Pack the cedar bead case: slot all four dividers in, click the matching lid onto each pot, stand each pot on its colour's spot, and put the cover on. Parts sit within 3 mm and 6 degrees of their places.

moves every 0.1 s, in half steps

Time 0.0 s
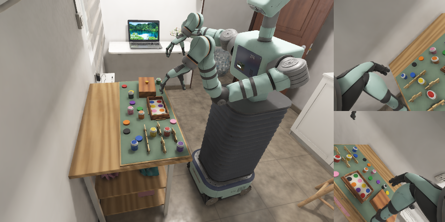C538 R521595506500600500405500470080t513490603i520589604m505590605e544578582 L514599413500600500595500530080t513510603i520411604m505411605e574616432

R503496498 L503496498
hold
Li501500500
Lm501500500
Li502500500m502500500
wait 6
Ri501500500
Rm501500500
Ri502500500m502500500
hold
hold
hold
hold
Ri500499500 L503498501i500501500
R503500501t500506501i500491501m500494500 L503500501t500494501i500509501m500506500
R503502501t500511501i500486501m500488500 L503502498t500489501i500514501m500512500
R503502498t500512501i500487501m500488500 L503502498t500488501i500514501m500512500
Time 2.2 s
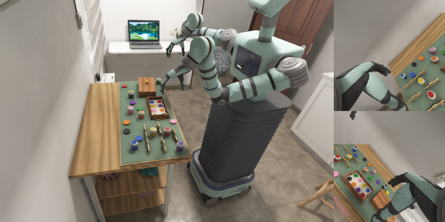C538 R521596506500600500405500470074t513495604i520580605m505584605e545579583 L514600413500600500595500530074t513505604i520420605m505416605e574616432

Rt500512500i500488500m500488500 Lt500488500i500512500m500512500
Rt500511500i500489500m500488500 Lt500489500i500511500m500512500
Rt500512500i500490500m500488500 Lt500488500i500510500m500512500
Rt500512500i500488500m500488500 Lt500488500i500512500m500512500
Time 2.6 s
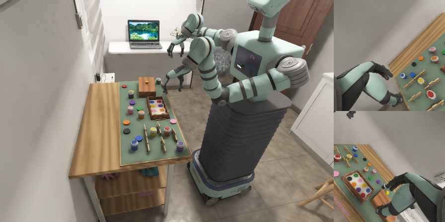C538 R521596506500600500405500470045t513509605i520566606m505568605e545579583 L514600413500600500595500530045t513491605i520435606m505432605e574616432

Rt500511500i500494500m500488500 Lt500489500i500506500m500512500
R504494499t500509500i500494500m500495500 L506494498t500491500i500506500m500505500
R506492498t500503500m500495500 Lt500497500m500505500
Rt500501500i500498500m500499500 Lt500499500i500502500m500501500
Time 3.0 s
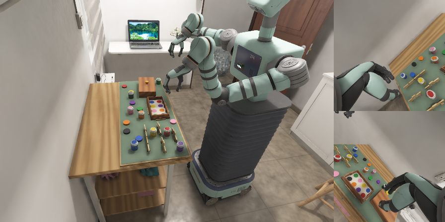C538 R521596506500600500405500470025t513520605i520557606m505559605e545578583 L514599413500600500595500530025t513480605i520443606m505442605e574616432

Rt500505499i500496499m500496499 L503496498t500496499i500504499m500504499
Rt500501500i500499500m500499500 Lt500499500i500501500m500501500
Rt500502500 Lt500498500
Ri500501500 B502502499
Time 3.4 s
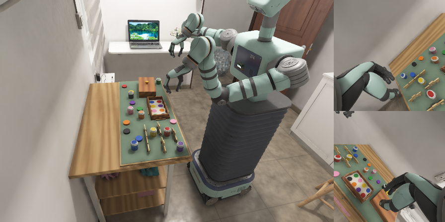C538 R522596506500600500405500470021t513522604i520556606m505556605e545578583 L514599413500600500595500530021t513478604i520445606m505444605e574616432

Li500499500 B511507495
B523516488
B534523483
B541528480
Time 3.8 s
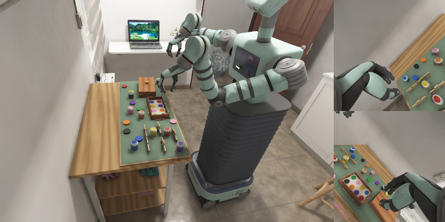C538 R517595502500600499404500473021t513523605i520556605m505556605e540578576 L506599409500600499596500527021t513477605i520444606m505444605e565616425

B543529479
B539526481
B530519485
B517511491
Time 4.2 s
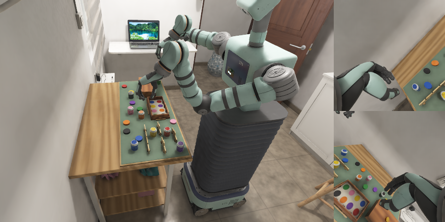C538 R503596490501600500402501479021t513523605i520556605m505556605e534578567 L487600399501600500598499521021t513477605i520444606m505444605e550616415

hold
hold
hold
hold
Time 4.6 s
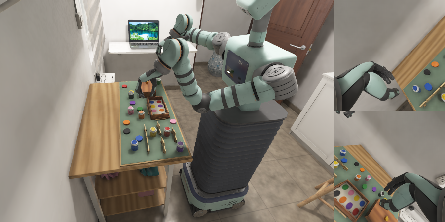C538 R504595492500600500402500479021t513523605i520556605m505556605e533578566 L488599401500600500598500521021t513477605i520444606m505444605e548616414

hold
hold
hold
hold
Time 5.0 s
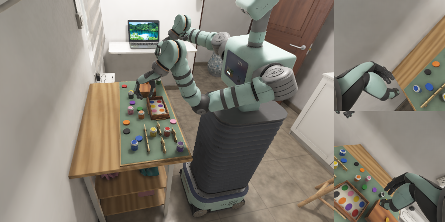C538 R503596491500600500402500479021t513523605i520556605m505556605e533578566 L487600399501600500598500521021t513477605i520444606m505444605e548616414

hold
L502498492501498502500
L497500478503494505500
L494500463504492509500e500516454
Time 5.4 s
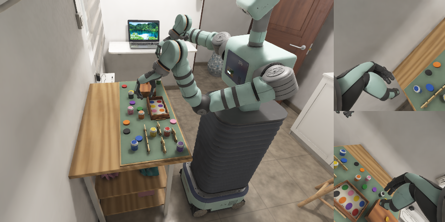C538 R503596492500600500402500479021t513523605i520556605m505556605e533578566 L487600398499600501597501523021t513477605i520444606m505444605e548617412

L495500446506488515500e504524427
R503496498 L496502433506484520500e510530408
L500504425507484522500e522532391
L507506421506486523500e536530374
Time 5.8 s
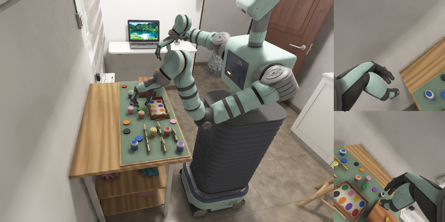C538 R503596492500600500402500479021t513523605i520556605m505556605e533578566 L484601385485599504593513534021t513477605i520444606m505444605e550623393

L514510421505488521500e552526363
L523518427505492518500e569520356
L532528437505496514500e585508355
L543540446504500507500e601494361
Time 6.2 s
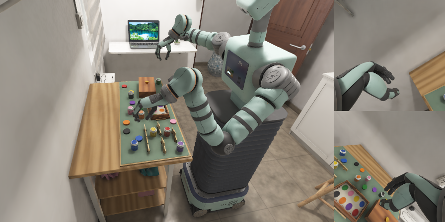C538 R503596491500600500402500479021t513523605i520556605m505556605e533578566 L488605369471596505588524540021t513477605i520444606m505444605e565627362

L553552457504502499500e611476371
L563562465504504492500e613460385
L572572461502502484500e614448401
L578578454495500479500e607438420
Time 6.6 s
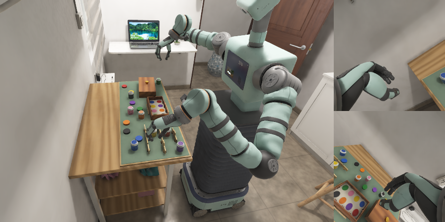C538 R503596491500600500402500479021t513523605i520556605m505556605e533578566 L501619360477597507590519540021t513477605i520444606m505444605e590619336

L579574456491498477500e595432438
L577566464493498476500e577430453
L570554472495500479500e560434467
L560542478498500482500e546448479
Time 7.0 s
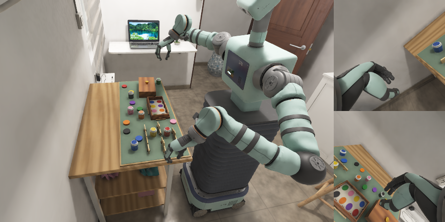C538 R503596491500600500402500479021t513523605i520556605m505556605e533578566 L518635351493600501592506540021t513477605i520444606m505444605e608605325

L545528484498500487500e528462488
L526514492499500491500e513478494
L511504498e501490497
Le497498499
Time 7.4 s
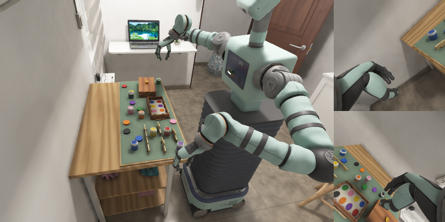C538 R503596491500600500402500479021t513523605i520556605m505556605e533578566 L525640349500600500592500540021t513477605i520444606m505444605e613599323

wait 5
L501496502
hold
hold
hold
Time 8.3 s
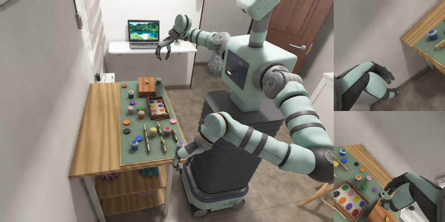C538 R503596491500600500402500479021t513523605i520556605m505556605e533578566 L524639349500600500592500540021t513477605i520444606m505444605e612599323

R497500495497500499500
R485504478492502496500 L501498502
R467512455487504492500 L501498502
R449524426484504487500e453532442
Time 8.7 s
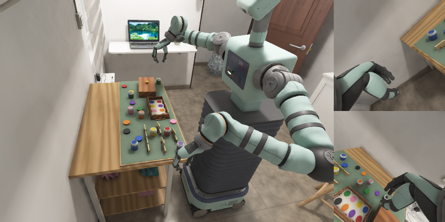C538 R498598484505600493402504481021t513523605i520556605m505556605e529582561 L524639349500600500592500540021t513477605i520444606m505444605e612599323

R440538398483504485500e444536415
R440554372483506485500e441542392
R448570349488506486500e446542370
R462582334497504492500e456536353
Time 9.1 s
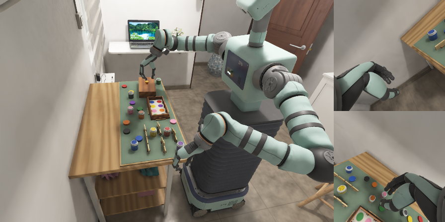C538 R485612454518597484402515484021t513523605i520556605m505556605e516589538 L524640349500600500592500540021t513477605i520444606m505444605e612599323

R482590331503500501500e472528345
R501590335507498507500e488522346
R515582352513496515500e504512352
R521570374513494520500e516506371
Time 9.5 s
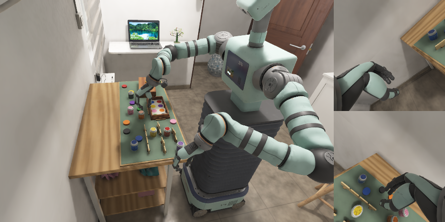C538 R484632419513599494402512483021t513523605i520556605m505556605e513593504 L524640349500600500592500540021t513477605i520444606m505444605e612599323

R522554401510492522500e523504395
R519538429507492522500e524502421
R514520457504494517500e518500449
R509506482501498509500
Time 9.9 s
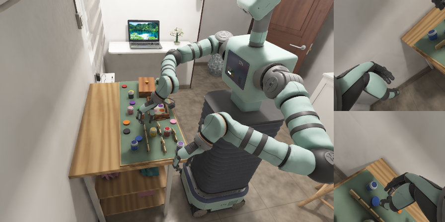C538 R487639405501600500402501479021t513523605i520556605m505556605e517593486 L524640349500600500592500540021t513477605i520444606m505444605e612599323

R505500497
hold
hold
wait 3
R501498504
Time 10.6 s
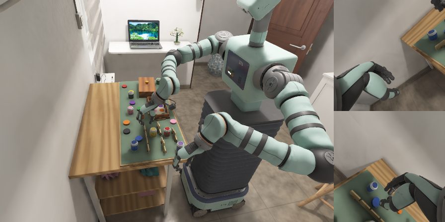C538 R487639405500600500402500479021t513523605i520556605m505556605e517593485 L524640349500600500592500540021t513477605i520444606m505444605e612599323

hold
hold
R502496503
hold
R503510505
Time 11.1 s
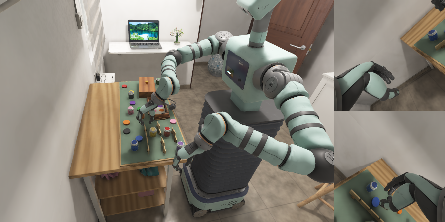C538 R487640406500600500402500479021t513523605i520556605m505556605e517593486 L524640349500600500592500540021t513477605i520444606m505444605e612599323

R503532508
R500556507
R501576504
R502576503
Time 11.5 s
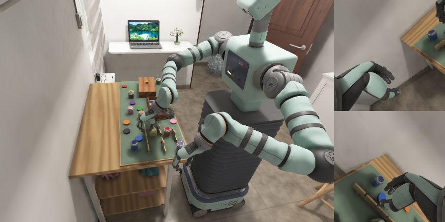C538 R487654406501600500402501479021t513523605i520556605m505556605e519600486 L524640349500600500592500540021t513477605i520444606m505444605e612599323

R502564503
R502542503
R502516503
hold
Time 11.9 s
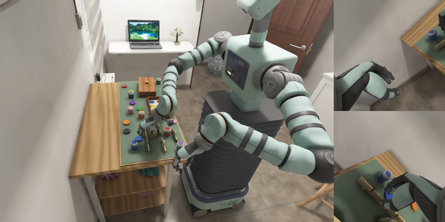C538 R487662406500600500402500479021t513523605i520556605m505556605e521605485 L524640349500600500592500540021t513477605i520444606m505444605e612599323

hold
hold
R504512502t500505500i500495500m500495500
R504526502
R502524503t500505500i500495500m500494500e505508494
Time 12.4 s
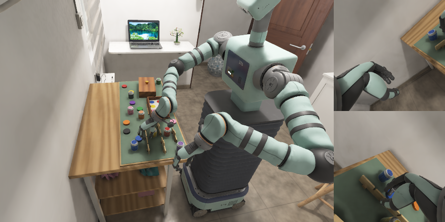C538 R487665406500600500402500479014t513526605i520553605m505553606e522606484 L524640349500600500592500540021t513477605i520444606m505444605e612599323

R502516503t500505500i500495500m500494500e501502494
Rt500505500i500495500m500494500
Rt500505500i500495500m500494500
Rt500505500i500494500m500494500
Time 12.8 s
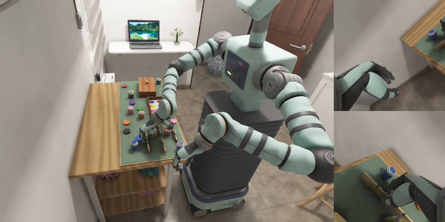C538 R487668407500600500402500479003t513531605i520547606m505546606e522606484 L524640349500600500592500540021t513477605i520444606m505444605e612599323

Rt500503500m500499499
Rt500505498i499498499m500498498
Rt501509496i499498498m500496497
hold
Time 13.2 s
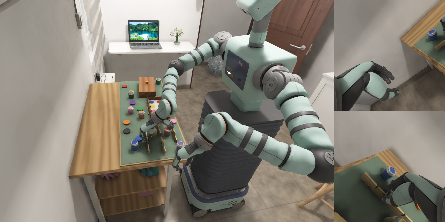C538 R487668407500600500402500479000t513532605i520545606m506545605e522606484 L524640349500600500592500540021t513477605i520444606m505444605e612599323

Rt501509497i499495498m499495498
hold
hold
R502494503
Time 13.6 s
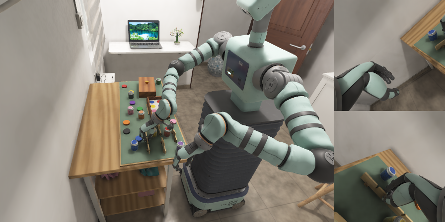C538 R487668407500600500402500479000t513533604i520545605m505545605e522606484 L524640349500600500592500540021t513477605i520444606m505444605e612599323

R502474503499500503500
R504450509
R507434532501502502500
R509434556
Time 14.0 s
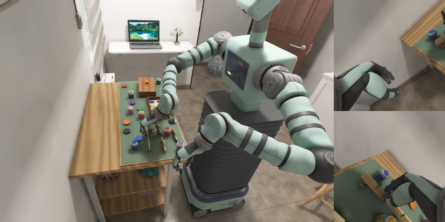C538 R488659409499600500402499480000t513533604i520545605m505545605e519603489 L524640349500600500592500540021t513477605i520444606m505444605e612599323

R513454580501502502500
R515474594502502503500e478490585
R514488599e485490588
R515496601503502501500
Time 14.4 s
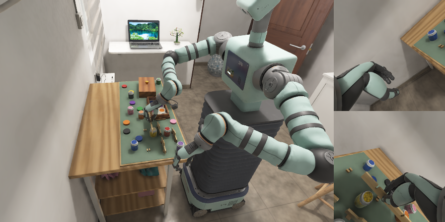C538 R491652428496600500402496480000t513533604i520545605m505545605e515601508 L524640349500600500592500540021t513477605i520444606m505444605e612599323

R515498601503502501500
R516500602503502501500
R517502600504502502500
R515504601504502502500
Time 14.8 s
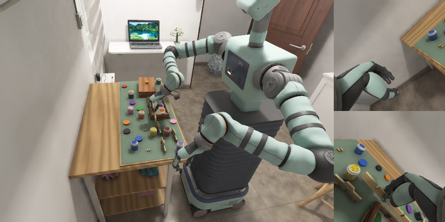C538 R494653450494600502402495481000t513533604i520545605m505545605e516601528 L524640349500600500592500540021t513477605i520444606m505444605e613599323

R515506601503504501500e521484587
R516510598503504501500
R515518582503502501500
R510522561
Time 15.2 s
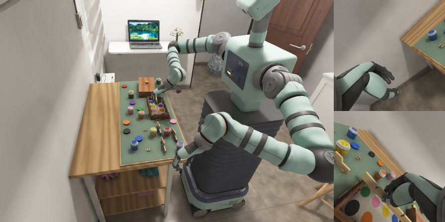C538 R497655470493600503402493483000t513533604i520545605m505545605e522598546 L524640349500600500592500540021t513477605i520444606m505444605e613599323

R505516533
R502504511503500501500
hold
hold
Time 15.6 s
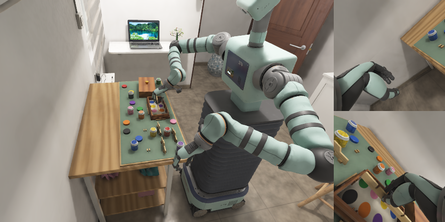C538 R498658474493600504402493483000t513533604i520545605m505545605e524599550 L524640349500600500592500540021t513477605i520444606m505444605e612599323

hold
hold
R503500501503494498500
R504504499507488496500
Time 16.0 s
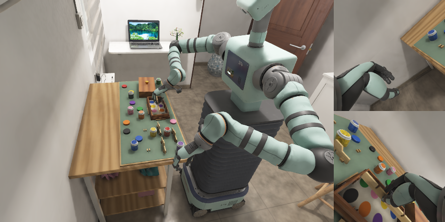C538 R498658474494600506402495480000t513533604i520545605m505545605e524598550 L524640349500600500592500540021t513477605i520444606m505444605e612599323

R504504499505490497500
R503504501
R501506502
R501508502
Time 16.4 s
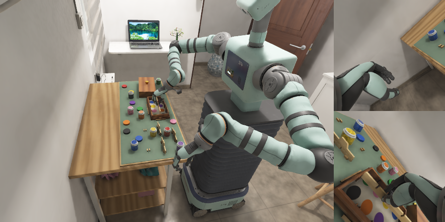C538 R498660474495600507403496477000t513533604i520545605m505545605e524599549 L524640349500600500592500540021t513477605i520444606m505444605e612599323

R502504499
hold
hold
R503496501
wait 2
